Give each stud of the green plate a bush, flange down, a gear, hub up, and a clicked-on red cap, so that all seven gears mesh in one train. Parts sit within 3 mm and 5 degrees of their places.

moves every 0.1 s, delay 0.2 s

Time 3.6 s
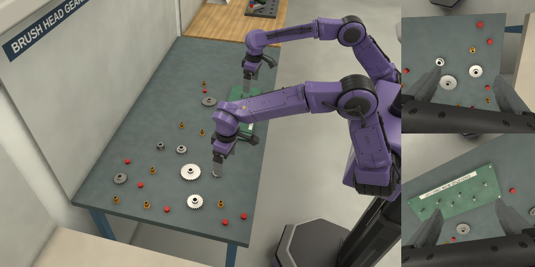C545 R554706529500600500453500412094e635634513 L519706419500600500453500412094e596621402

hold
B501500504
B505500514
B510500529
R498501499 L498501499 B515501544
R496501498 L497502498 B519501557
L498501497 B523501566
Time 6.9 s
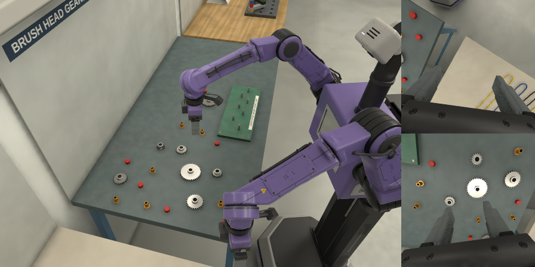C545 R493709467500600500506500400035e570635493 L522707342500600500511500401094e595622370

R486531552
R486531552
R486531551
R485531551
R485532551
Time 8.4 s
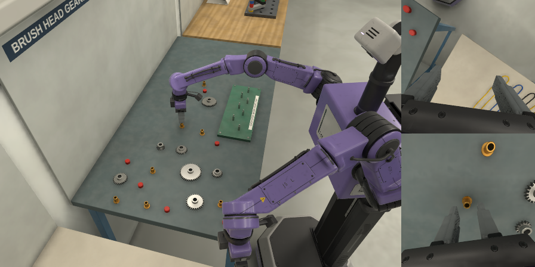C545 R476753526501600500506500400033e554670516 L521708339500600500514500401094e594623369

hold
hold
R500506500
R499513501
R500518501
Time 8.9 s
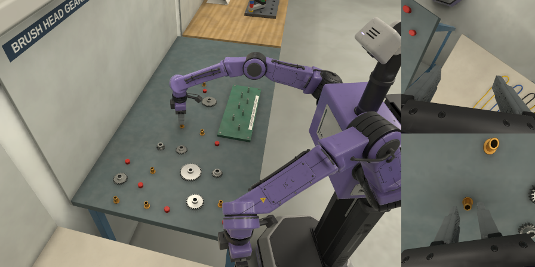C545 R475756526500600500506500400033e554672516 L522708339500600500514500401094e594623369

R499518501
R499511500
hold
hold
R501500500500500500466
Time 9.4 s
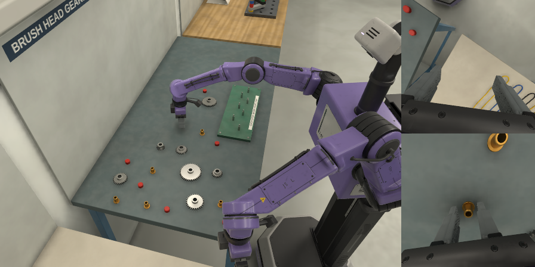C545 R475762527500600500506500400033e553677516 L521708339500600500514500401094e594623369

hold
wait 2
R500499500
R501490501
R503479502
R511465508
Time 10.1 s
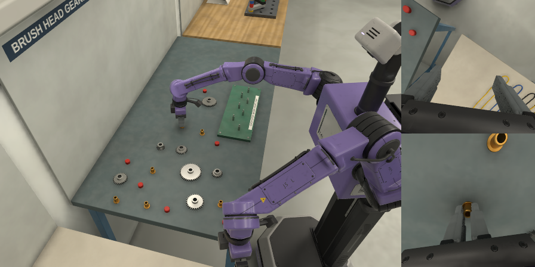C545 R475762527500600500506500400014e553676516 L522708339500600500514500401094e594623369

R521458514
R532458522500501500500
R541465528
R547474532500502499500
R550482534
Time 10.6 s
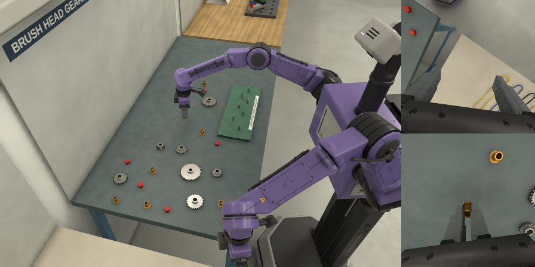C545 R483746532499600500505500400014e561655522 L522708339500600500514500401094e594623369

R551490535500502499500e537469527
R552496536
R552499536500502499500
R553500536
R553500536
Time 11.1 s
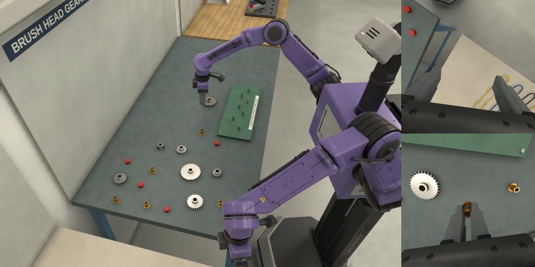C545 R506740548499600500503500400014e578640534 L522708339500600500514500401094e594623369

R553500536500501499500
R552500537500502499500
R552500537
R552501536e525488502
R552501536501501499500e517487493
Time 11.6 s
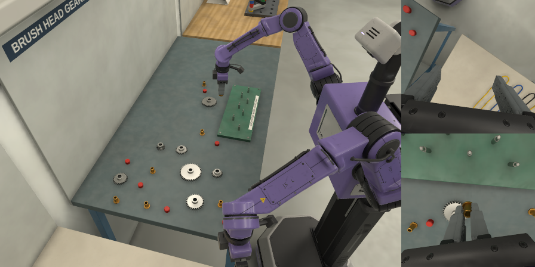C545 R529739564499600500501500400014e595634543 L522708339500600500514500401094e594623369

R552500536501502499500e510487489
R551501536e507490491
R549506535500502499500e502495495
R545512532e496500498
R533518523e491505501
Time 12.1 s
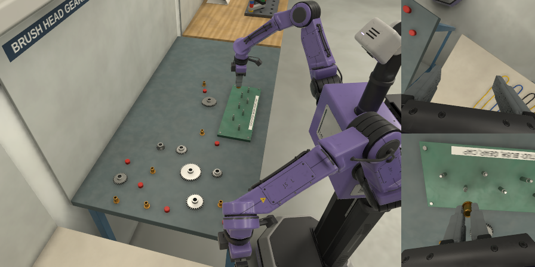C545 R553740581499600500499500400014e601629540 L522708339500600500514500401094e594623369

R519519513e488507502
R507514505e490506502
R502506501
R500501500
hold
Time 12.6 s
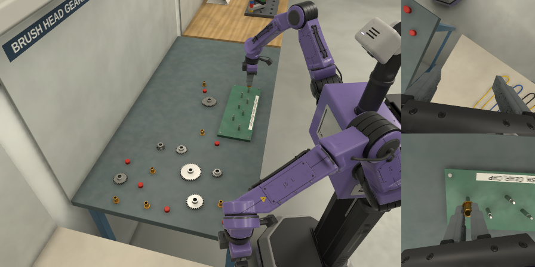C545 R564747589500600500498500400014e597632541 L522708339500600500514500401094e594623369

hold
hold
R500502500 L500500500
R500504500e495502499
R500506500e493503499
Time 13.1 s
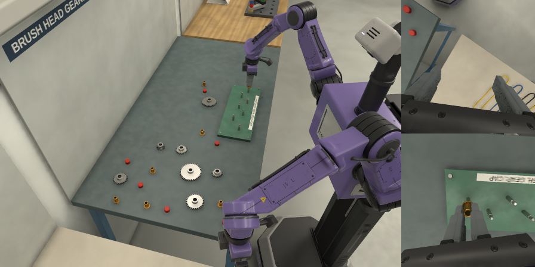C545 R564747589500600500498500400014e597632541 L522708339500600500514500401094e594623369

R500506500e493503499
R500507500e495503501
R500507500e496503501
R500507500e497503502
R500506500e498503502
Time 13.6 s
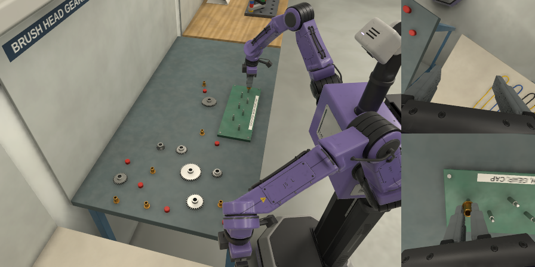C545 R564750589500600500497500400014e594633541 L522708339500600500514500401094e594623369

R501507500e498503502
R501507500
R501507500
R501506500
R501506500
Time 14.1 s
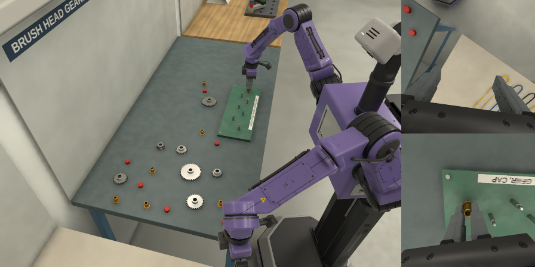C545 R564753589500600500498500400014e593635542 L522708339500600500514500401094e594623369

R501506500
R501507500
R501506500
hold
hold
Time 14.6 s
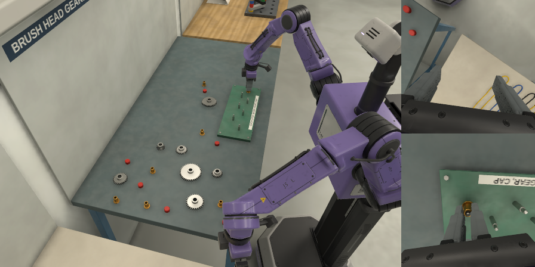C545 R564756589500600500497500400014e592637544 L522708339500600500514500401094e594623369

hold
R501500500500501500519
hold
hold
hold
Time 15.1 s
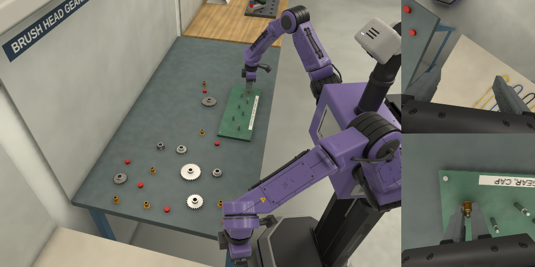C545 R564757589500600500497500400033e592637544 L522708339500600500514500401094e594623369

R499498500
R499490500
R498480500
R488471504500502502500
R473469510501506504500
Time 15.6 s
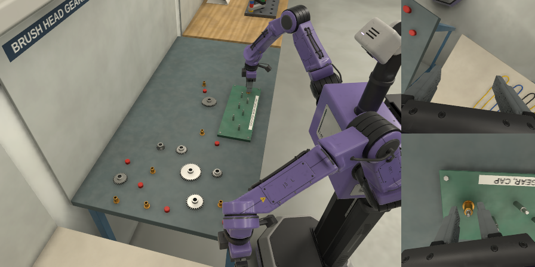C545 R564754589500600500497500400033e593635543 L522708339500600500514500401094e594623369

R457476516501509505500
R447486520501511506500
R441495522501512507500
R440498523501513508500
R440499523502513508500
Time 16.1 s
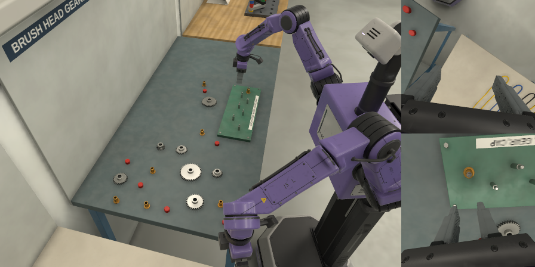C545 R545744596493600502483500401033e589638542 L522708339500600500514500401094e594623369

R441500523502513508500
R440502523503513508500
R441505523503513508500
R444512522503513507500
R449518521503512507500
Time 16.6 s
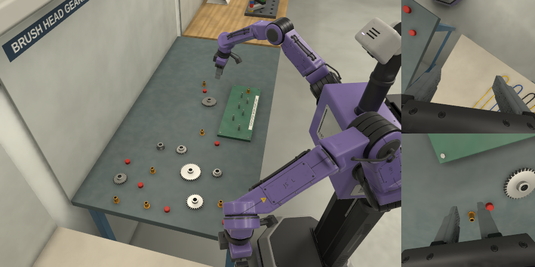C545 R518745606482598507463500407033e577654546 L522708339500600500514500401094e594623369

R463523516502509505500
R478523510502505504500
R492516504
R497507501
R500501501
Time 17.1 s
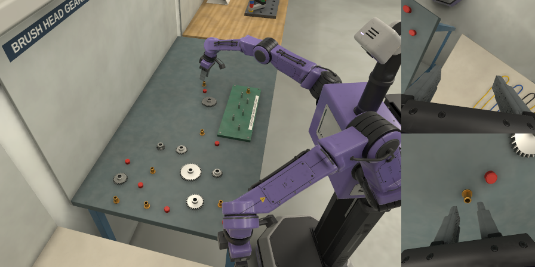C545 R502754612478597512452500412033e570675547 L521708339500600500514500401094e594623369

hold
hold
hold
hold
R500506500
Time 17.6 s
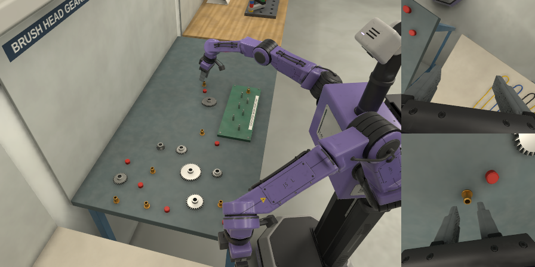C545 R502754612477596513452500412033e570675548 L522708339500600500514500401094e594623369

R499513500
R499519500
R499518500
R500512500
hold
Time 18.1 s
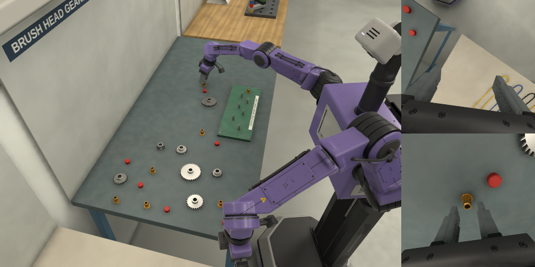C545 R502760612477597513452500412033e570680548 L522708339500600500514500401094e594623369

hold
R500499499500500500466
R500500500
hold
hold
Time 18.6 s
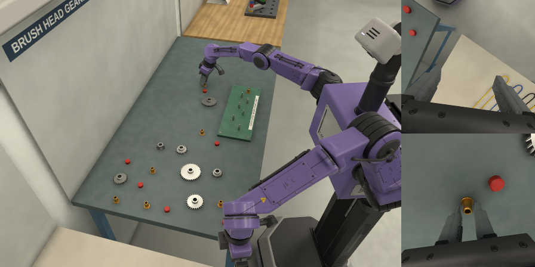C545 R502761612477596513452500412015e570681548 L522708339500600500514500401094e594623369

R501498500
R501490500
R502479498
R509466493500501500500
R519458486500503499500e507438488
R531458479500505499500e512428481
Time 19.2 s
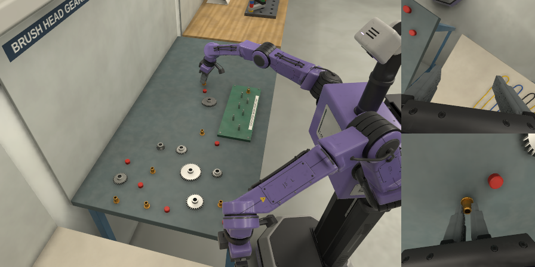C545 R502757612477596513452500412014e570673547 L522708340500600500514500401094e594623369

R540463474500506499500
R547473470500507499500
R550481468499508499500
R552490467499508499500
R552496466499508499500
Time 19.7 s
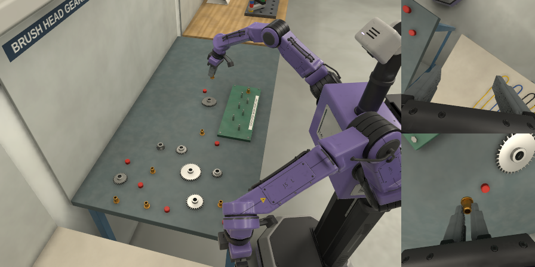C545 R518740602478596515445500416014e578642537 L522708339500600500514500401094e594622369

R552500466499508499500
R551502466499508499500
R549507467500507499500
R545512470500507499500
R532518479
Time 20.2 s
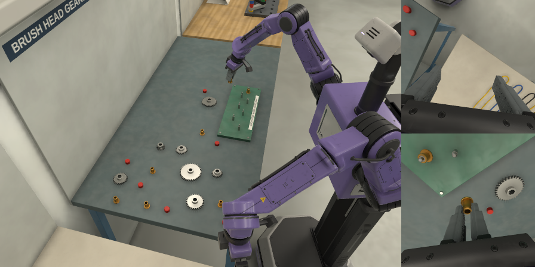C545 R541739587480596517435500424014e590627528 L522708339500600500514500401094e594622369

R519520488499503500500
R507515495
hold
R500501500
hold
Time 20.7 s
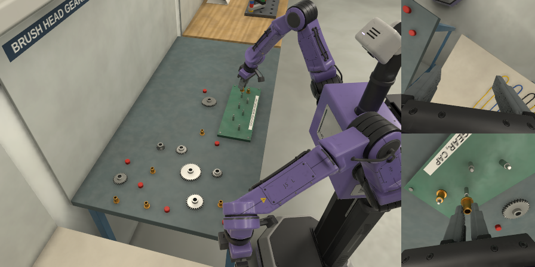C545 R552746579481597518431500428014e592626528 L522708339500600500514500401094e594622369

hold
R500500500
R500503500
R500505500
R500506499
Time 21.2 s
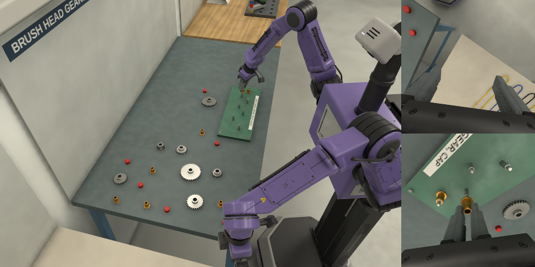C545 R552746579481597518431500428014e592626528 L522708339500600500514500401094e594622369

R500506500
R500506500
R500507500
R500507500
R501507500
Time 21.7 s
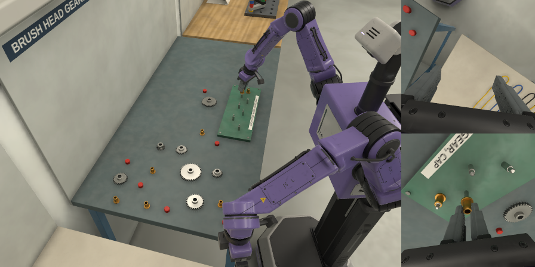C545 R552749579481597518431500428014e591628530 L522708339500600500514500401094e594622369

R501506500
R501506499
R500506500
R500507500
R500507500
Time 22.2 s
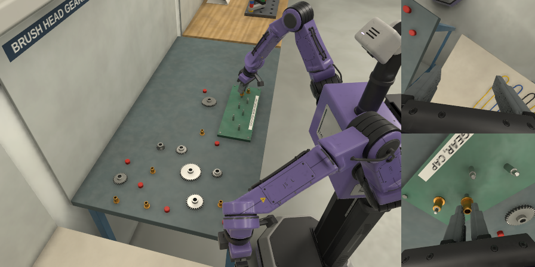C545 R552752579481597518431500428014e590629532 L522708339500600500514500401094e594622369

R500506499
R500506499
R501506500
R501507500
hold
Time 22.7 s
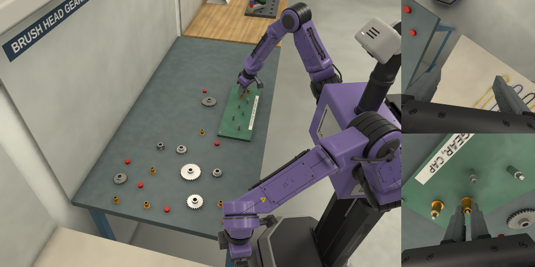C545 R552755579481597518431500428014e589631534 L522708339500600500514500401094e594622369

hold
hold
R500501500500500500519
hold
R500500500
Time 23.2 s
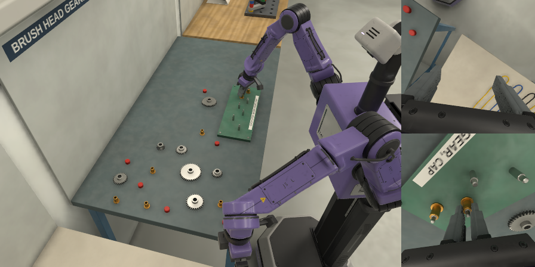C545 R552757579481597518431500428017e589632535 L522708339500600500514500401094e594622369

hold
R500495500
R500485500
R499474493500499499500
R495468477500496499500
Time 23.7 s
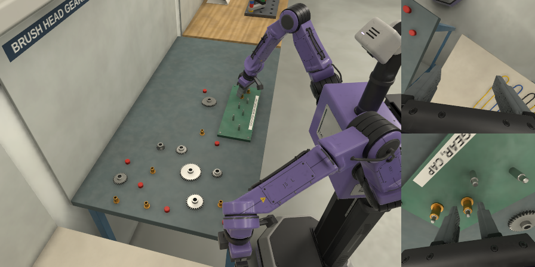C545 R552755579481597518431500428033e590631534 L522708339500600500514500401094e594622369

R491471459499493498500
R488480445498490498500
R486490438498489497500
R486497435498489497500
R486501434498489497500
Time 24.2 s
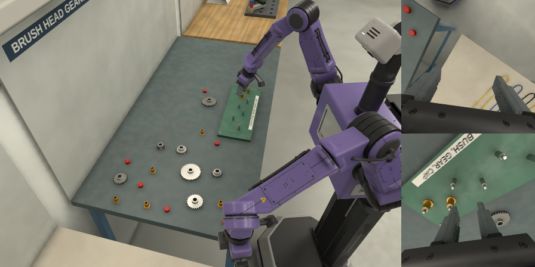C545 R549744564481597515438500422033e592623521 L522708339500600500514500401094e594622369

R486501434498489498500e496496463
R486501433498488498500e497498463
R485500433498488497500
R486501433498488497500
R485500434497488497500
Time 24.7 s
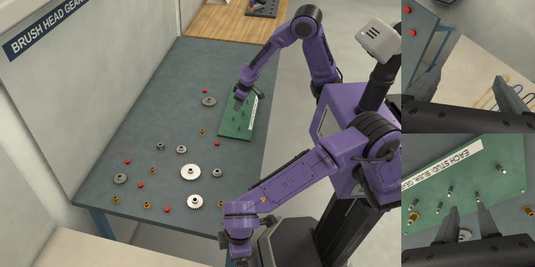C545 R543744534483598510452501412033e590620503 L522708339500600500514500401094e594622369

R486501434497488498500
R485500434498488498500
R486500434498488497500
R486500433498488497500
R485500433498488497500e498506484
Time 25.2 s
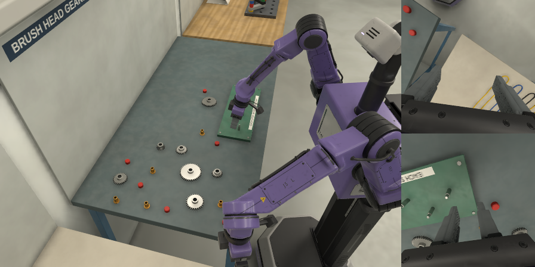C545 R537744505486599506469501405033e590621487 L522708339500600500514500401094e594623369

R485500433498488497500e494505492
R485500434498489497500e490506498
R486500434498489497500e487508499
R485500434499489497500e483511500
R485500433499488497500e480513500
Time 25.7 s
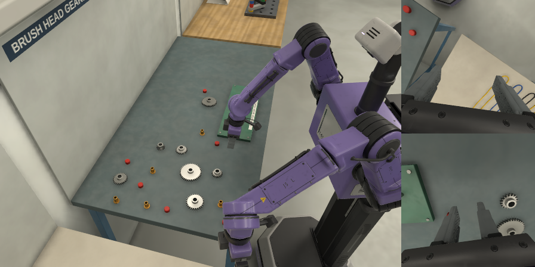C545 R530744472491600502489501401033e588625477 L522708339500600500514500401094e594623369

R485500434499488498500e477516499
R486500435499488498500e474520499
R486501435499489497500e471525498
R486503435500489497500e469531496
R486507437500489497500e468538493
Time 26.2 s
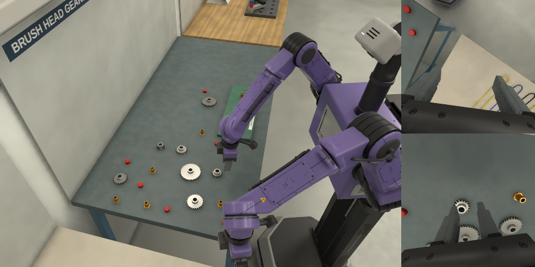C545 R524745444495600501506501400033e580631476 L522708339500600500514500401094e594622369

R487515440500489498500e468545490
R489521449499491498500e471548490
R493526466499494499500e478541494
R496523482e486529498
R499514494
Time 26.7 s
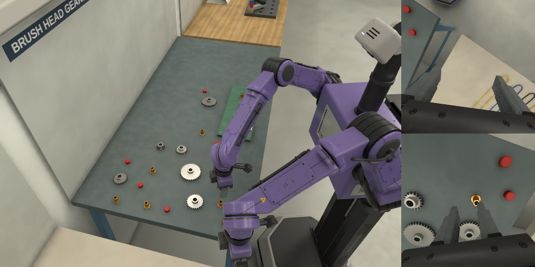C545 R518751416500600501522501403033e563653472 L522708339500600500514500401094e594622369

hold
R501501500
hold
hold
R500507500500499500500e496506502
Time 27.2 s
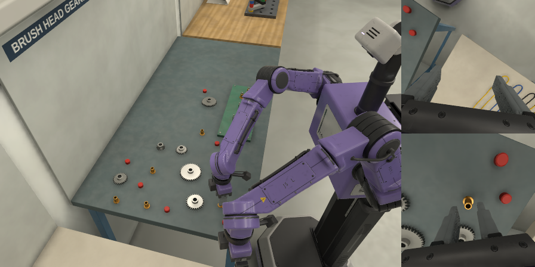C545 R518755415500600500523500403033e562657472 L522708339500600500514500401094e594622369

R500514500e493513503
R501518501e493514503
R501517501e496511500
R501511500e498506499
hold
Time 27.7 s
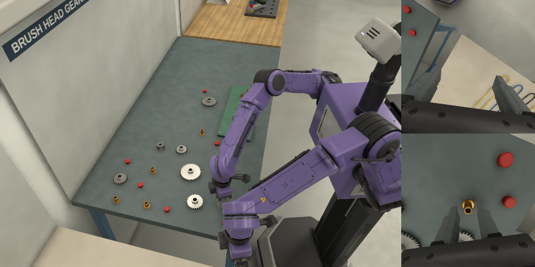C545 R518760415500600500524500403033e560661472 L522708339500600500514500401094e594623369

hold
R500500500500500500466
hold
hold
hold
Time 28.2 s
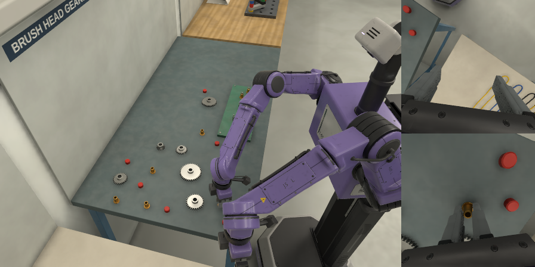C545 R518762415500600500524500403014e559662472 L522708339500600500514500401094e594622369

R500498501
R500489501
R501478504
R504465513
R507458525
R511459539
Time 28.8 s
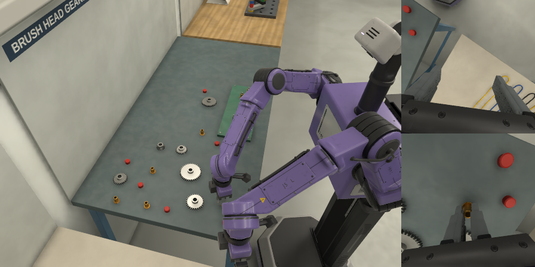C545 R518757415500600500524500403014e560659473 L522708339500600500514500401094e594622369

R514466549e512462544
R516475556e513467548
R517483559e515472549
R517490560e516477547
R518496561e517482546
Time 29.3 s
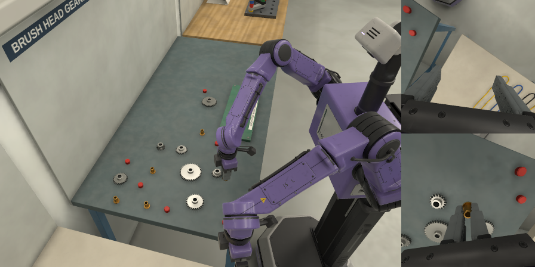C545 R524741438499600499524500403014e567639494 L522708339500600500514500401094e594623369

R518499562e518486546
R518500563e521488546
R517500563e523491546
R517500562e525494545
R518501562e527496545
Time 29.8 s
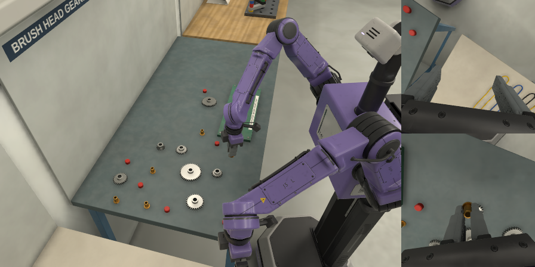C545 R531740463500600499524500403014e573633511 L522708339500600500514500401094e594623369

R518501562e530499544
R518500562e533501544
R518500562e537504542
R518500562e539506540
R517501560e540508536
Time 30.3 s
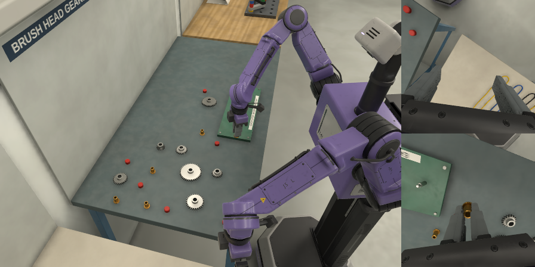C545 R540739494500600499524499403014e590632537 L522708339500600500514500401094e594622369

R514501548e532507526
R513502532501500498500e517487493
R509501523501500499500e504462453
R505499522e500460444
R503498522e500473456
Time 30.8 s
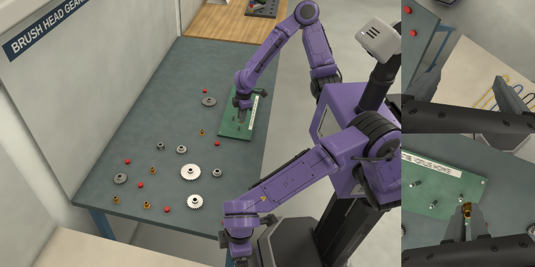C545 R546740513501600499524499403014e602629540 L522708340500600500514500401094e594623369

R506499526e501484469
R511500540e501486471
R514500553e502490477
R516500560501500501500e503495489
R517499561e502499499
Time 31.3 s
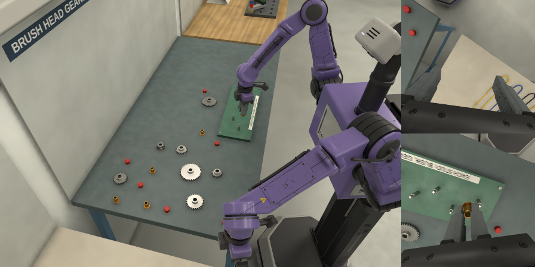C545 R550740529500600499523499403014e603620524 L522708340500600500514500401094e594622369

R518500561e501502506
R518502561501500499500e496505509
R517508558e489508511
R515514550e483511512
R510519535e481512511
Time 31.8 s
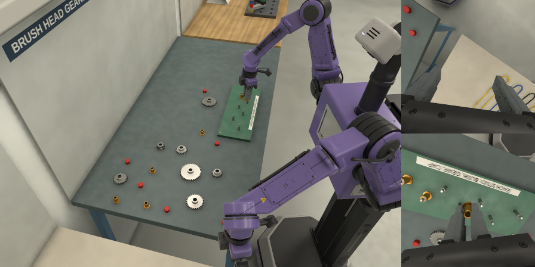C545 R557740556500600500523500403014e602621527 L522708339500600500514500401094e594622369

R506520519e484512510
R503513507e491507506
Re497503503
hold
hold
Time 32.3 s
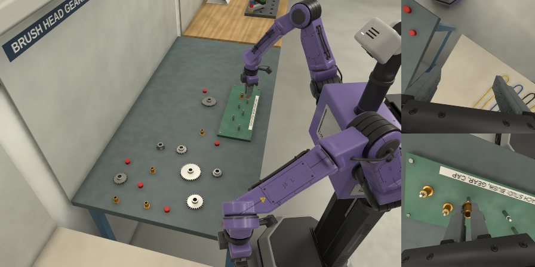C545 R560747566500600500523500403014e597625531 L522708339500600500514500401094e594622369

hold
R500501500
R500503499
R500505499
R500506499
R500507500
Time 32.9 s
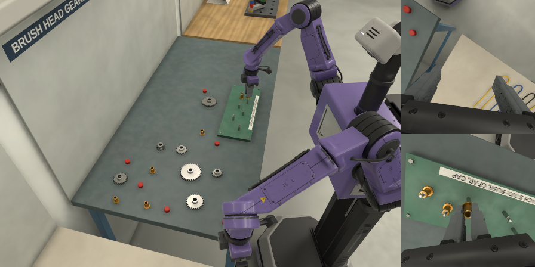C545 R560747566500600500523500403014e597625531 L522708339500600500514500401094e594623369

R500507500
R501507500
R501506500
R500506500
R500506500
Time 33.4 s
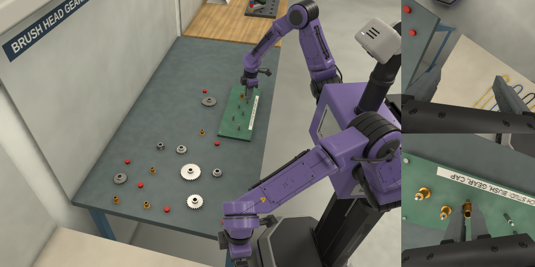C545 R560751566500600500523500403014e595627533 L522708339500600500514500401094e594622369

R500507499
R500507499
R500507499
R500506499
R500506499
